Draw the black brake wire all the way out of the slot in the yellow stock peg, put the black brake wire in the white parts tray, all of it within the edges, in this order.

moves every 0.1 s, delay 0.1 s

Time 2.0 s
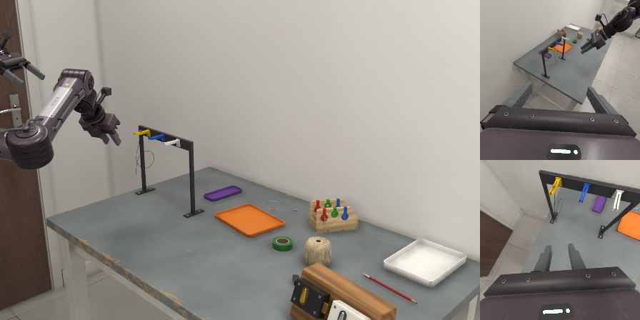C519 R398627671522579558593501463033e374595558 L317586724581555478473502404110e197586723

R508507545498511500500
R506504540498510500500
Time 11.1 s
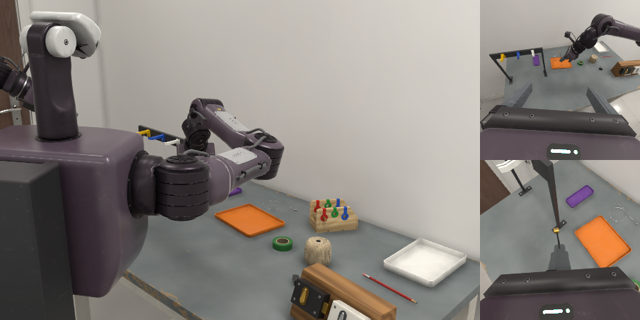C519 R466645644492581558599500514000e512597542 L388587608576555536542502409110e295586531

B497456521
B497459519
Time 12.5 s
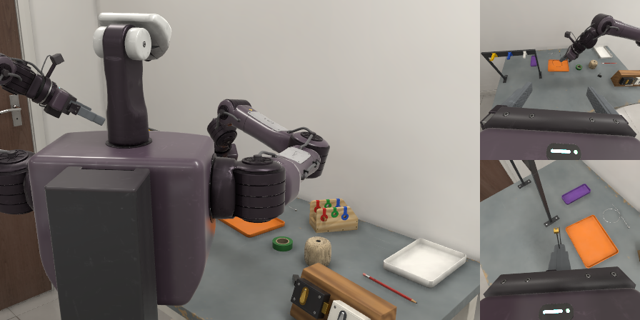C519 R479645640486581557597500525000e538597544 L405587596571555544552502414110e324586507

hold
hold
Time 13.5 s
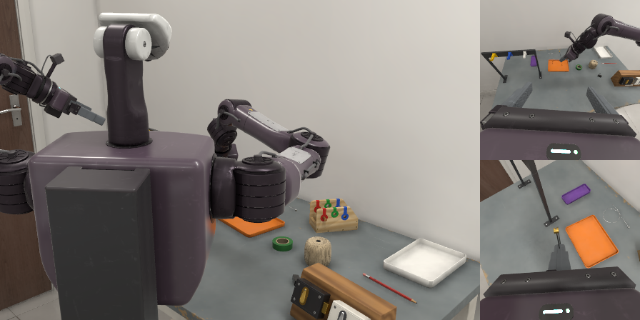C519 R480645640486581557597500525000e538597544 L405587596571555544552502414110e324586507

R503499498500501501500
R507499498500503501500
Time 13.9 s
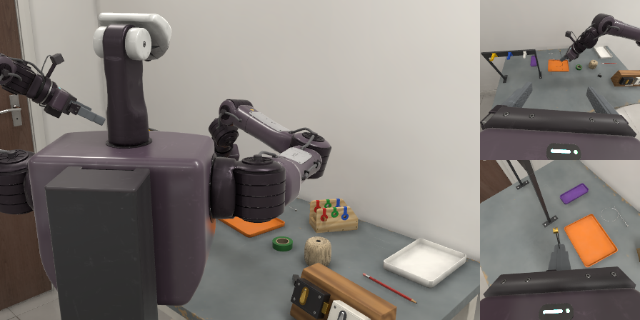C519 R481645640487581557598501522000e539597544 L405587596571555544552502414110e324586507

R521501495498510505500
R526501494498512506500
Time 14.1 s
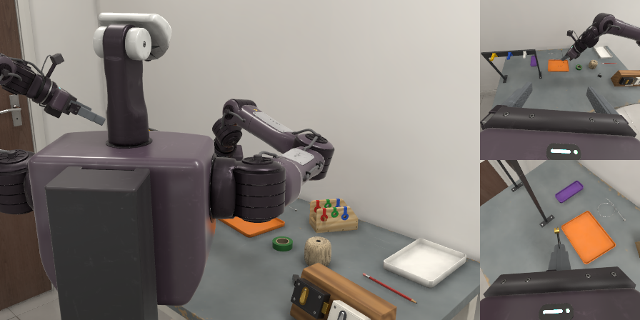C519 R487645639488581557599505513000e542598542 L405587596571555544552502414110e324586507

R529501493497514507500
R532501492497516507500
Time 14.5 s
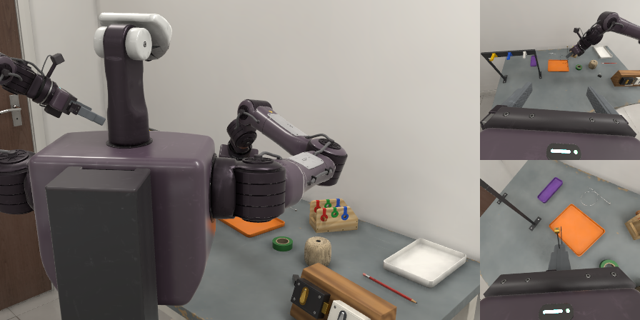C519 R498646637492582556599515492000e547599539 L405587596571555544552502414110e324586507

R534501492498517508500
R533501492498517508500
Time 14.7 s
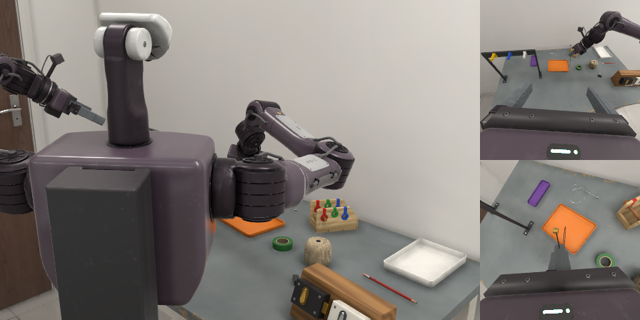C519 R505647635495583556596520479000e551600537 L405587596571555544552502414110e324586507

R533502492498517507500
R533502491498517507500
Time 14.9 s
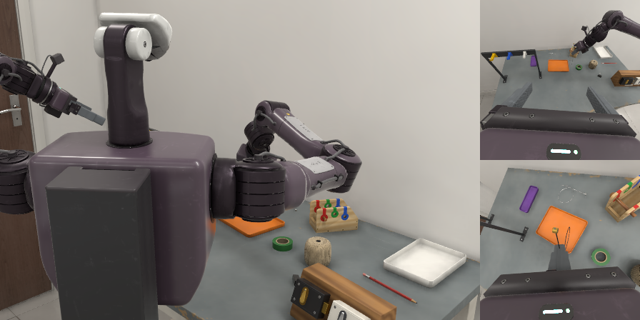C519 R513647633497583555591526467000e554601534 L405587596571555544552502414110e324586507

R533501491498517507500
R533502490499517507500
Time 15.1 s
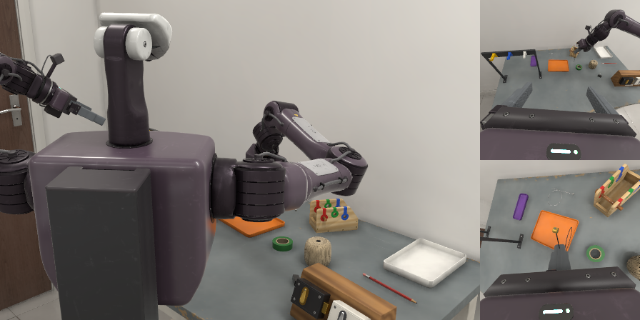C519 R520647632500584554584530455000e557602532 L405587596571555544552502414110e324586507

R532501491500517507500
R532501490499517507500
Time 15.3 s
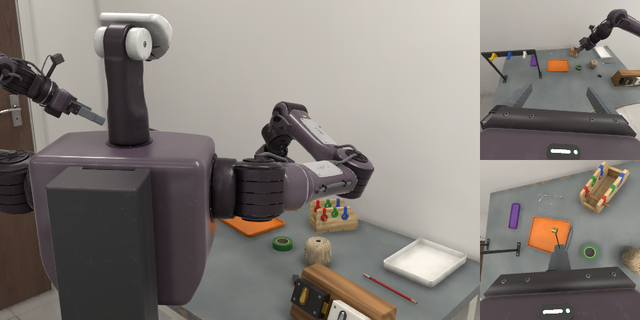C519 R527648630502584554575534444000e560602529 L405587596571555544552502414110e324586507

R532501490499517507500
R532502490500517506500
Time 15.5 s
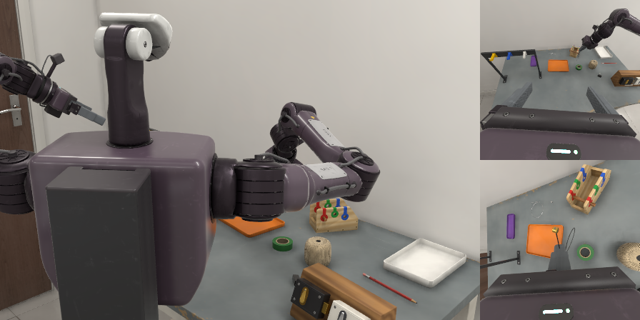C519 R536648627505585553563538432000e563603525 L405587595571555544552502414110e324586507

R532502489500517506500
R532502489500517507500
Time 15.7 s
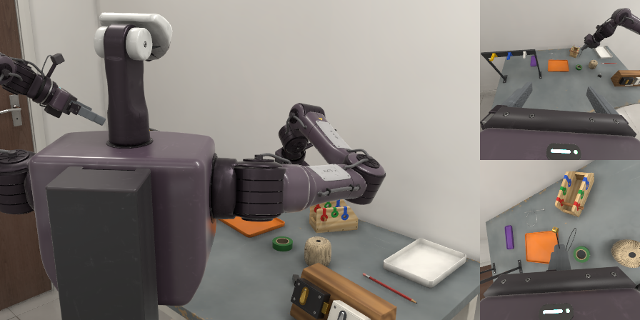C519 R541649626507585552554540426000e565603523 L405587596571555544552502414110e324586507

R532501489501517507500
R532502489501518506500
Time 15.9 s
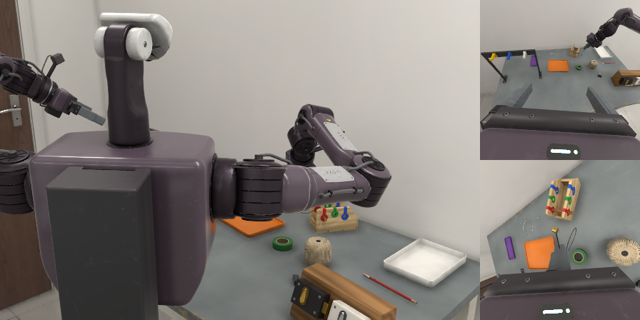C519 R550650623510585551539544419000e568604519 L406587596571555544552502414110e324586507

R532502489501518506500
R531502489501517506500
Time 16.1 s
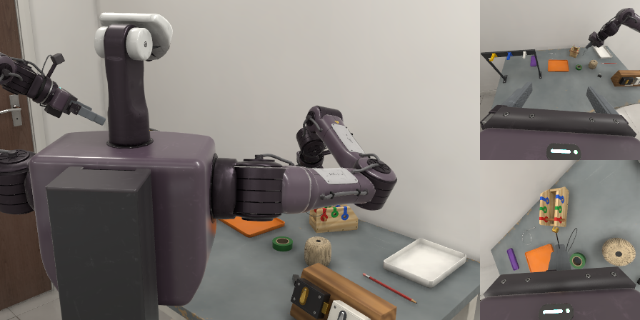C519 R557650621513585550525546415000e570604516 L406587595571555544552502414110e324586507

R531502488501517506500
R531501488502517506500
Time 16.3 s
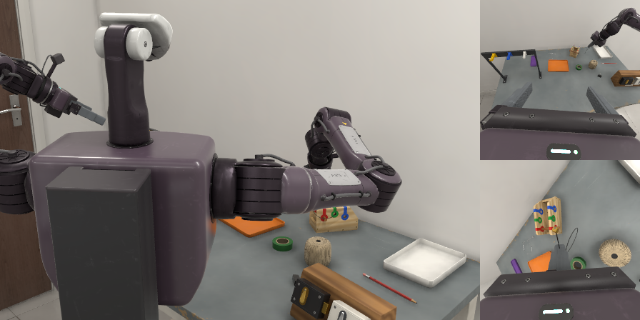C519 R562651619515586549515547413000e571604515 L406587596571555544552502414110e324586507

R531502487502517506500
R531502487502517506500
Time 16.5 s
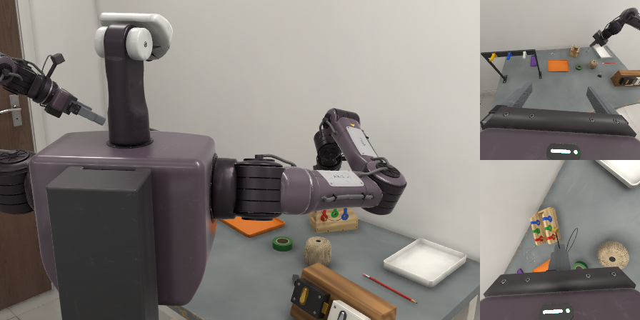C519 R569651616517586549501549413000e572604512 L406587596571555544552502414110e324586507

R531502487503518506500
R531503487503518506500
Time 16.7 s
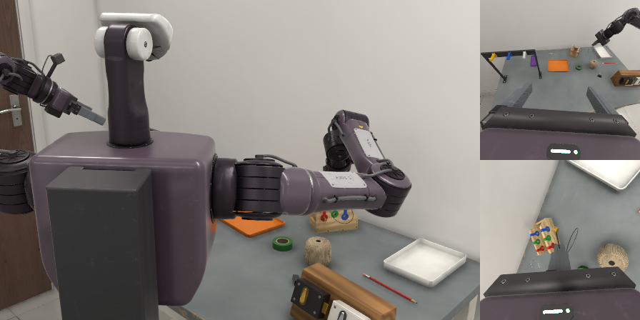C519 R576652614520586548487550415000e574604509 L406587595571555544552502414110e324586507

R531502487503517506500
R530502486503517506500
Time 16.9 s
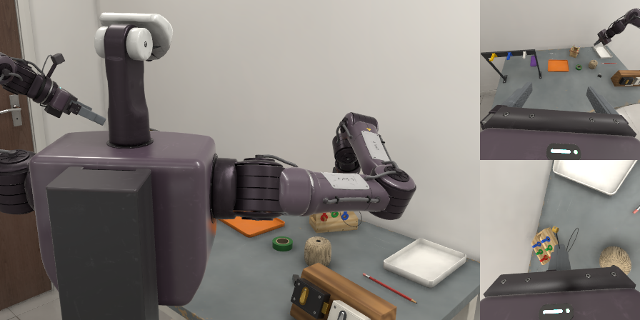C519 R583652611522586547473552419000e575604506 L406587595571555544552502414110e324586507

R530502486503517505500
R530502486503517505500
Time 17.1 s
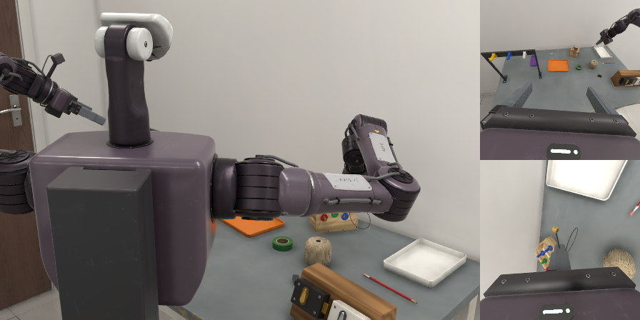C519 R590653608524586546460552424000e577604503 L406587596571555544552502414110e324586507

R530502486504517505500
R530502486504517505500
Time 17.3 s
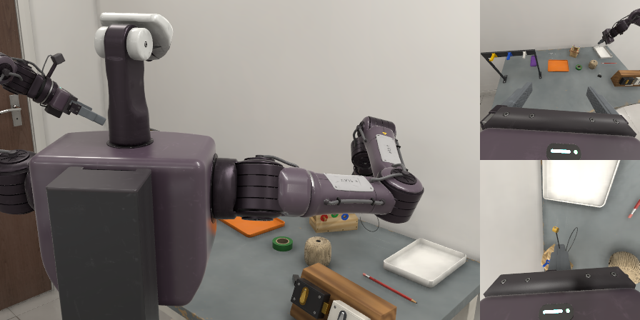C519 R596654605527585544449552431000e578604501 L406587595571555544552502414110e324586507

R530502485504517505500
R529502485504518505500
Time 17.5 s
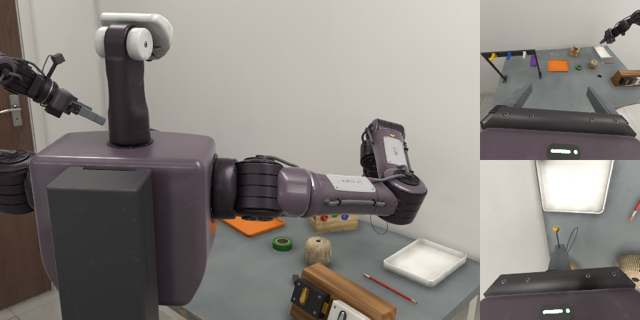C519 R605655601530585543436551443000e579603497 L406587595571555544552502414110e324586507

R529503485505518505500
R529502485505517505500
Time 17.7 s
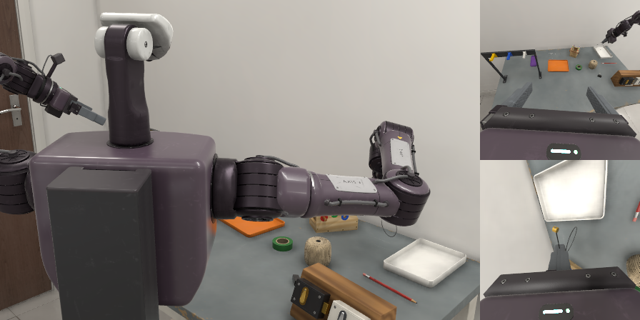C519 R610655599532585542429551452000e579603496 L406587595571555544552502414110e324586507

R529502484505517505500
R529502484505517505500
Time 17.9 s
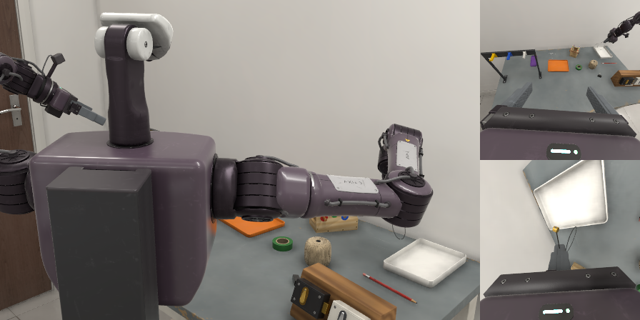C519 R616656596534585541421549463000e580603494 L406587595571555544552502414110e324586507

R529503484506517504500
R528503484506517504500
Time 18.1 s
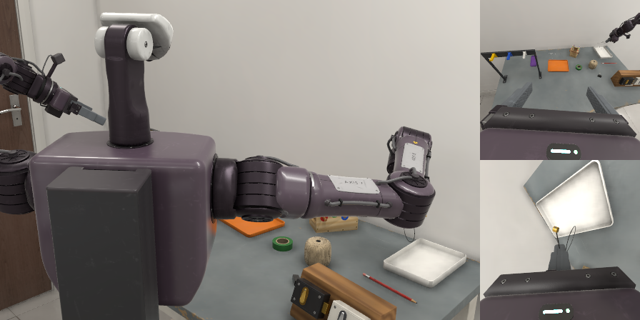C519 R623657592536584540415547476000e580602492 L406587595571555544552502414110e324586507

R528504484506517504500
R527504485506516504500
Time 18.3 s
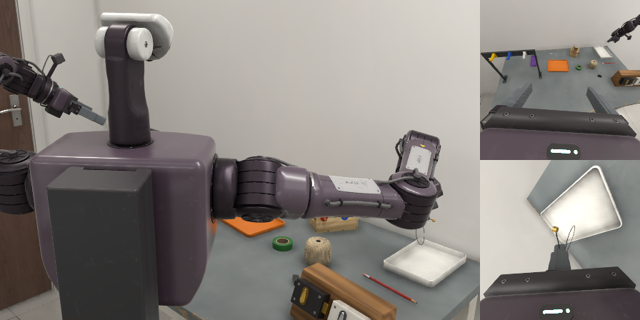C519 R631658588539584538411545493000e581602490 L406587595571555544552502414110e324586507

R525504486505515504500
R522503487505514503500e500499501
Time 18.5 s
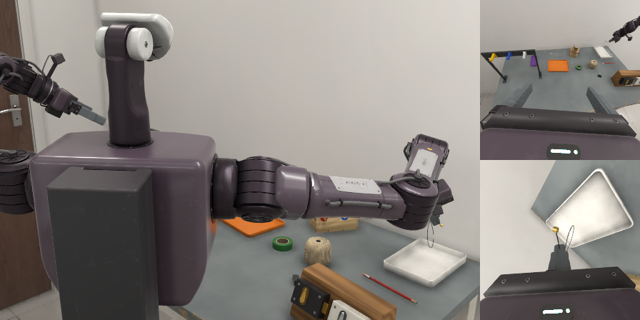C519 R636659586541583538410543503000e581602489 L406587595571555544552502414110e324586507

R517503490505512502500e500499501
R513502492504509502500e500499501
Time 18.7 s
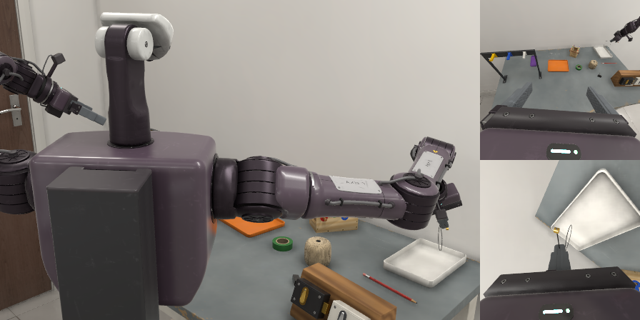C519 R640660583542583536410540514000e581602489 L406587596571555544552502414110e324586507

R508502494502506502500e499501504
R504501496501504501500
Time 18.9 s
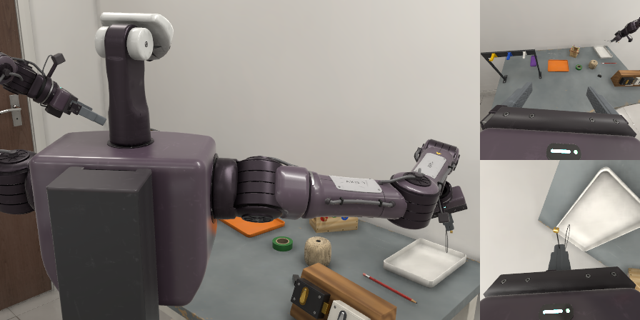C519 R643661582543583536410538520000e581601489 L406587595571555544552502414110e324586507

R501501498
hold
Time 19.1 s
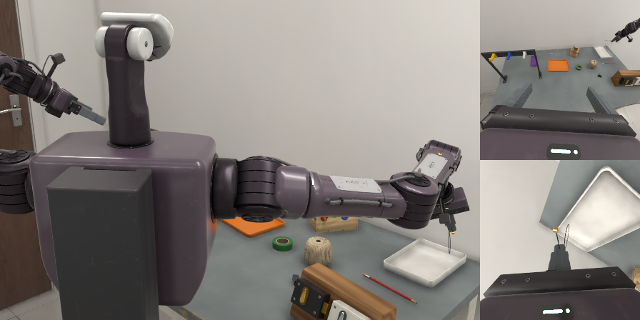C519 R644662581543583535410538523000e581601489 L406587595571555544552502414110e324586507

hold
hold
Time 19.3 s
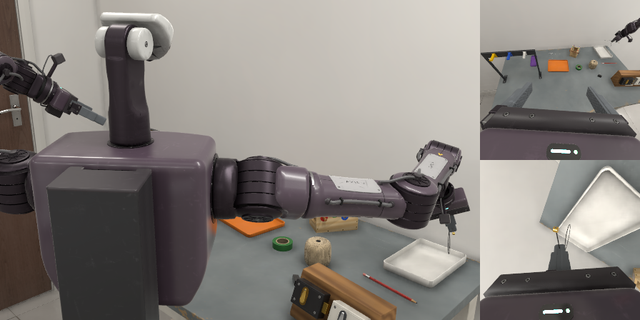C519 R644662581544583535410538523000e581601489 L406587596571555544552502414110e324586507

hold
hold
R497498499
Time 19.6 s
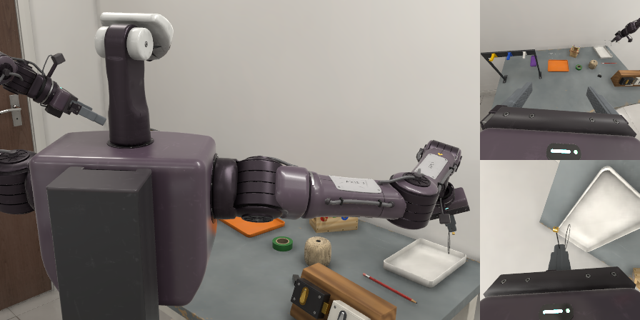C519 R644661581544583535410538522000e581601489 L406587595571555544552502414110e324586507

hold
hold
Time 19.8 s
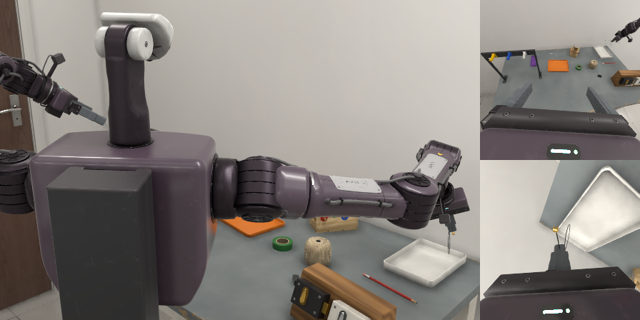C519 R644661582544583535410538522000e581601489 L406587595571555544552502414110e324586507

hold
hold
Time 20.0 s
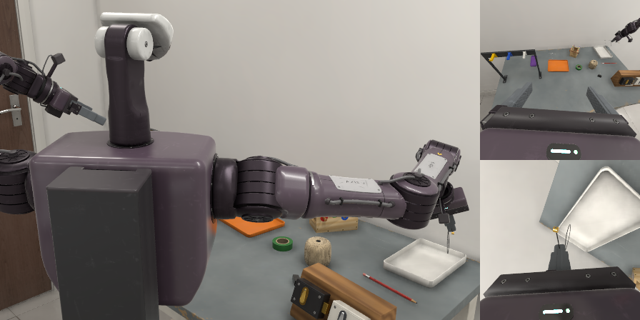C519 R644661581544583535410538522000e581601489 L406587595571555544552502414110e324586507

hold
hold
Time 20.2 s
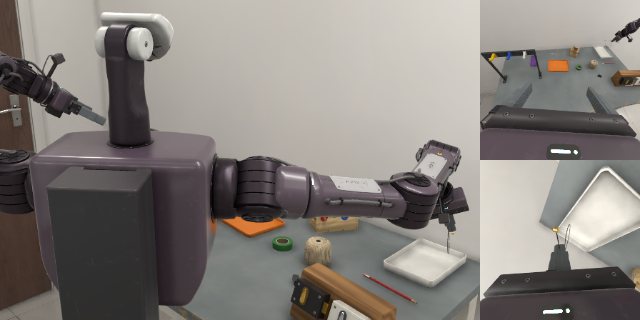C519 R644661581544583535410538522000e581601489 L406587595571555544552502414110e324586507

R497502499
R496506500501500500500
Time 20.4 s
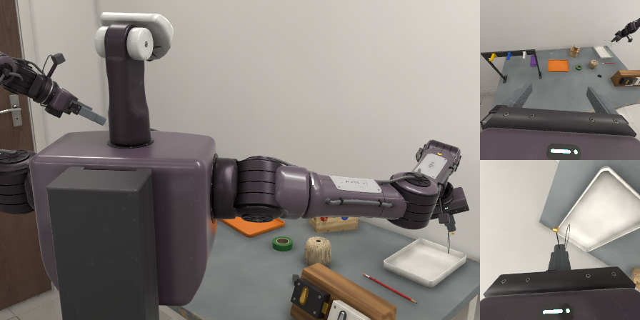C519 R644661581544583535410538522000e581601489 L406587595571555544552502414110e324586507

R495512502
R493518504
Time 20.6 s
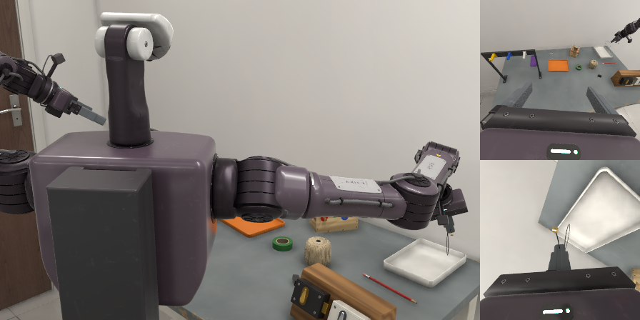C519 R643663582543583536410538523000e581602489 L406587595571555544552502414110e324586507

R490522505
R488522505
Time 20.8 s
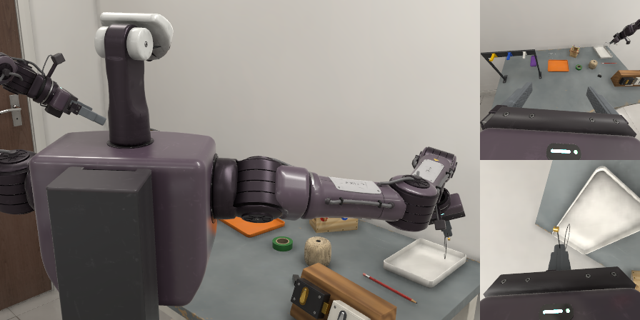C519 R641668583543583536410537523000e581604490 L406587595571555544552502414110e324586507

R485521504
R485518503
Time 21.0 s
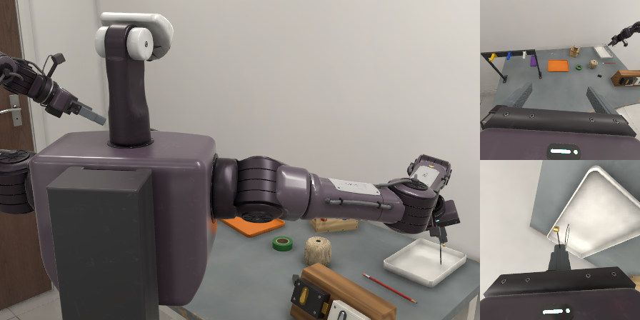C519 R639672584543583536410538523000e580605490 L406587596571555544552502414110e324586507

R486515503
R487514503
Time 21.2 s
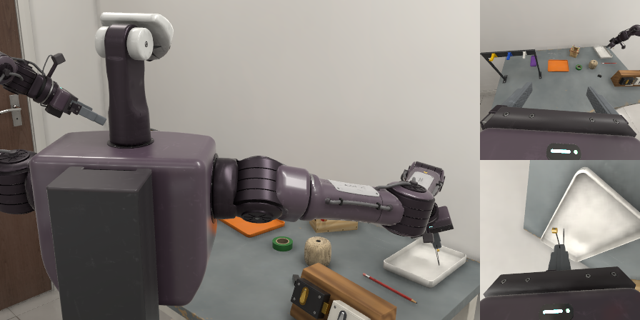C519 R636677585544583536410538523000e580606490 L406587596571555544552502414110e324586507

R489514502
R490513501
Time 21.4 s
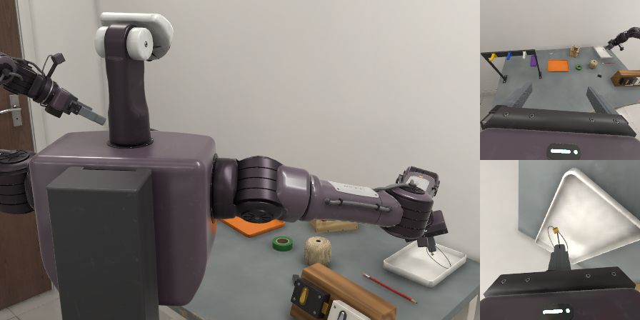C519 R633680586544583536410538523000e580608491 L406587595571555544552502414110e324586507

R491512501
R492511501
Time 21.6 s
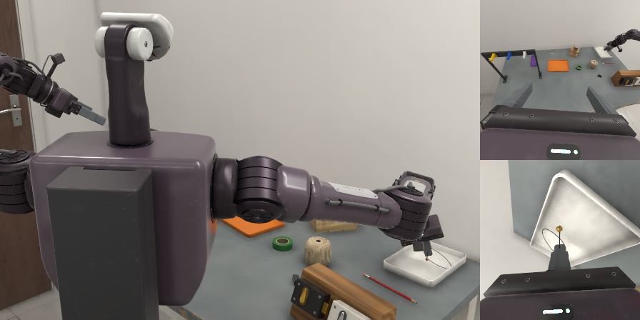C519 R631683587544583536410538523000e579609491 L406587596571555544552502414110e324586507

R493510501
R494509500
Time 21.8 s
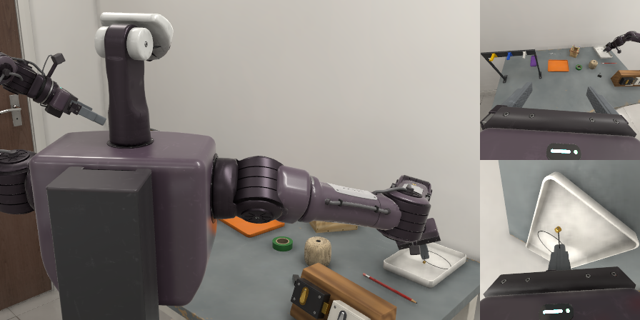C519 R630686587544583536410538523000e579610491 L406587595571555544552502414110e324586507

R496505500
R497502500
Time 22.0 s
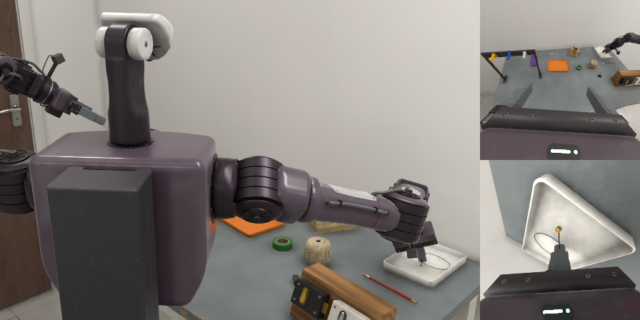C519 R629689588543583536410537523000e579611492 L406587596571555544552502414110e324586507

hold
hold
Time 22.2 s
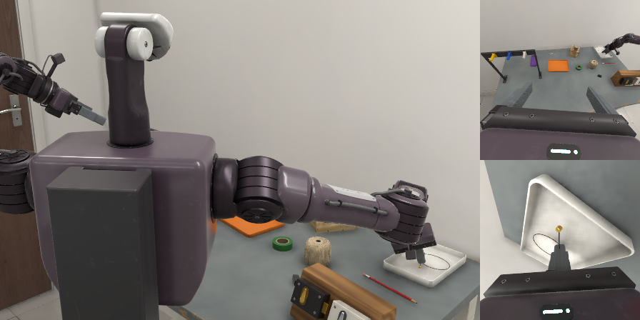C519 R628689588544583536410538523000e578611492 L406587596571555544552502414110e324586507

hold
R499499499501500500514
